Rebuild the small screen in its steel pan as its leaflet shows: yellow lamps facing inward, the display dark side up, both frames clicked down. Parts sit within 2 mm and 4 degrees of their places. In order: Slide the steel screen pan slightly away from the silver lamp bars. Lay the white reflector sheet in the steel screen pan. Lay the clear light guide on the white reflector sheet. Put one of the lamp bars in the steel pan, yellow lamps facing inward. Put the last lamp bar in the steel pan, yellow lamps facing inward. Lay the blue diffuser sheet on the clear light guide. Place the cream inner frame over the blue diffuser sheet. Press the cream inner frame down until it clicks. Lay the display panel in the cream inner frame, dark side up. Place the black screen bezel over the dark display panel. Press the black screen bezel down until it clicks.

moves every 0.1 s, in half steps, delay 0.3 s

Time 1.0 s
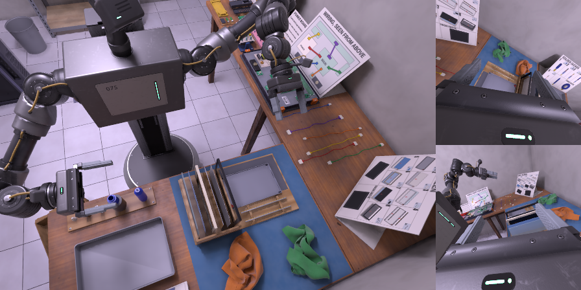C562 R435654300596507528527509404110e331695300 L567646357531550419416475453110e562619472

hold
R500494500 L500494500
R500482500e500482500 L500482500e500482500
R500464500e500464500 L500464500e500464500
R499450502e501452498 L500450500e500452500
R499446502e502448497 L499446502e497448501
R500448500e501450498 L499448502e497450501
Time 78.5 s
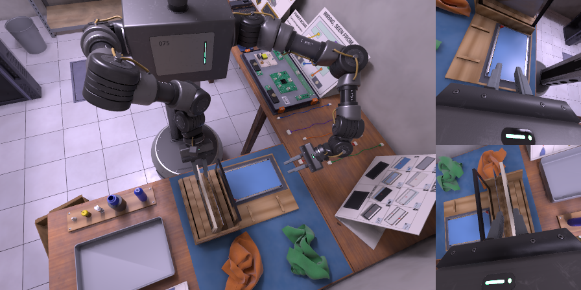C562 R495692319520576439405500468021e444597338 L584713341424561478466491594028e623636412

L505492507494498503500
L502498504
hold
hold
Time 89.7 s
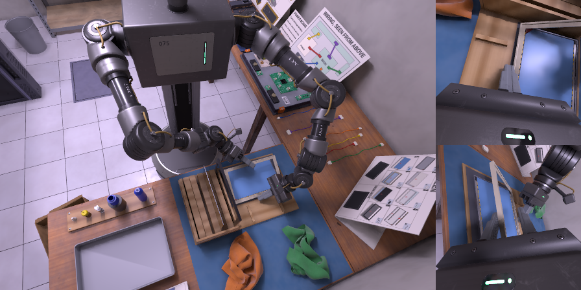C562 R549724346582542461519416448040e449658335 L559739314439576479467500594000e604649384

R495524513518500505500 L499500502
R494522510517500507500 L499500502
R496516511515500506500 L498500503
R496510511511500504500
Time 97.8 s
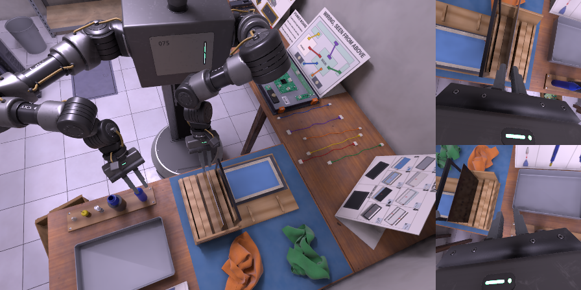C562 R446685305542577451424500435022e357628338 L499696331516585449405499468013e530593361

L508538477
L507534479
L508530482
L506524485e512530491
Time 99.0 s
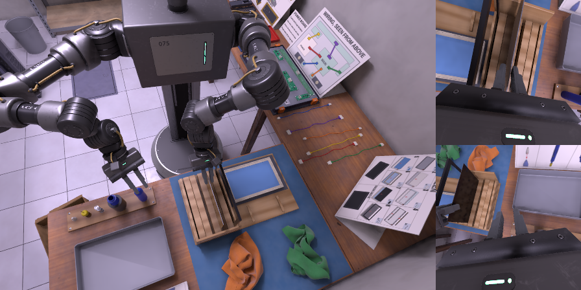C562 R446685305542577451424500435022e357628338 L503710321517585450405500468013e535610355

hold
hold
hold
L499492502
L499480502
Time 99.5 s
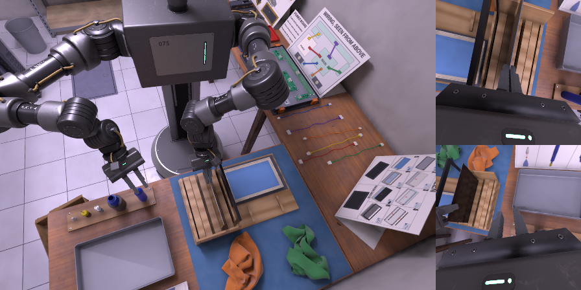C562 R446685305542577451424500435022e357628338 L503710321517585450405500468001e535610355

L499458502
L500432504
L499410506
L498396508
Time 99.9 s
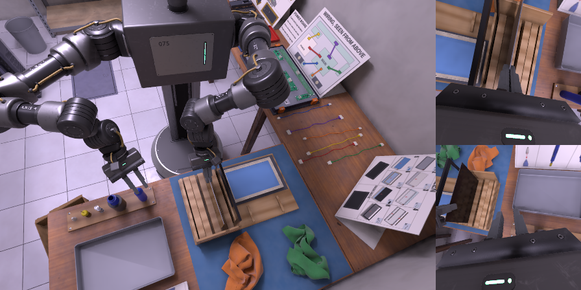C562 R446685305542577451424500435022e357628338 L502708322517585450405500468001e535609356

L498390508e511412541
L500388507e503396555
L509396508499504502500e515404559
L521410512498508503500
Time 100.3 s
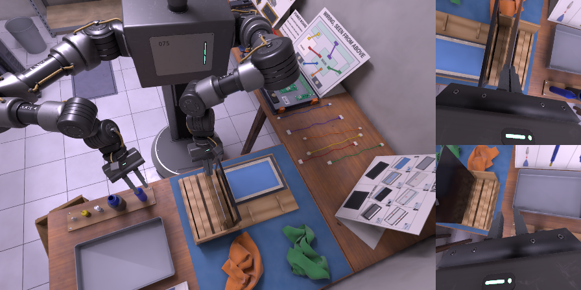C562 R446685305542577451424500435022e357628338 L502690323517585450405500468001e538596360

L542434519499514506500
L565454523500520507500
L584476527501526510500e651506543
L595490531500530512500
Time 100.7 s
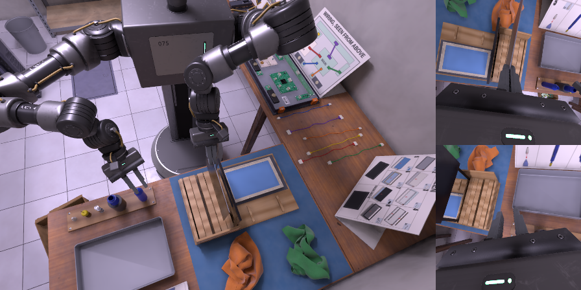C562 R446685305542577451424500435022e357628338 L504670325514585449404498472001e542579371

L602498535499532513500
L603498538499532513500
L603498538499532513500
L601496537499534513500e648574624
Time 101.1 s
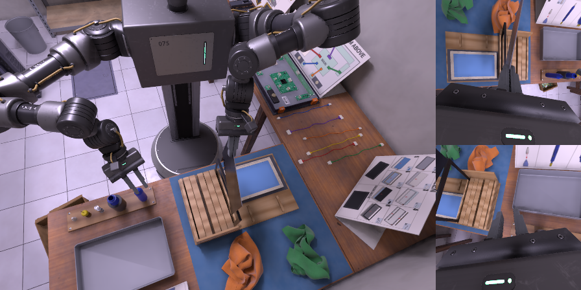C562 R446685305542577451424500435022e357628338 L521666330498586448401491490001e571578379

L601496537502534513500
L600496539502534513500
L593504535499532513500
L585514528499532513500
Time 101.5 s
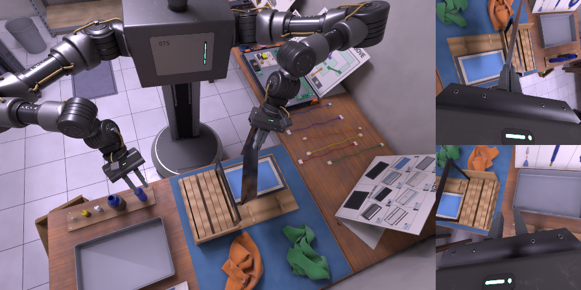C562 R446685305542577451424500435022e357628338 L542665338478585451403482513001e605591400

L570528519502534513500
L556542511505534512500
L540558502507534511500e505528496
L526574492509534512500e497522468
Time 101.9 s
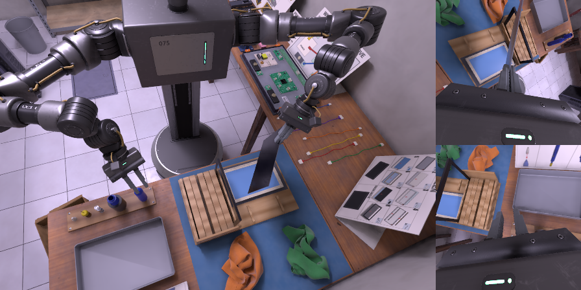C562 R446685305542577451424500435022e357628338 L561667344459582460410473535001e622607423

L512586486509534512500e489524443
L507596483509534512500e485530429
L505596482509534512500e476530417
L504592481509532512500e468532410
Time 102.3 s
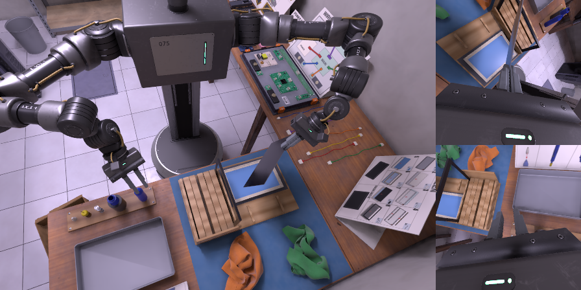C562 R446685305542577451424500435022e357628338 L568679344444579476424462553001e624614423

L503584483507530511500
L502568488507524508500
L502552492506518506500
L501532494502512504500
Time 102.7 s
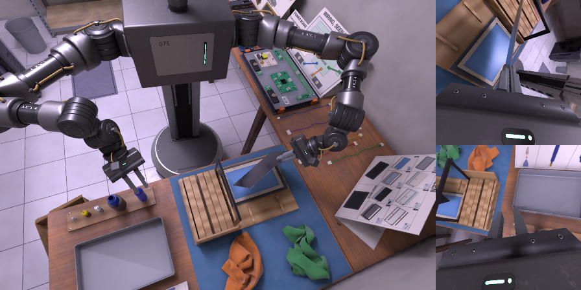C562 R446685305542577451424500435022e357628338 L569699340434575497442452566001e619620407

L501518498501506503500
hold
L502500501500500500500
hold
